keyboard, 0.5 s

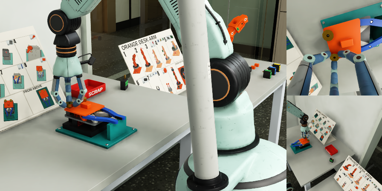R -225 502 1267, 0 100 0, 20 0 -98, 22, tips 0 -19 147, 17 9 146, -16 9 147. Base. Camera 1443, 0 35 94, 100 -1 0

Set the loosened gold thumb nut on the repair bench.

> d1 r2 s1 e64 z6 thumb 0 -3 0 index 2 1 0 middle -2 2 0
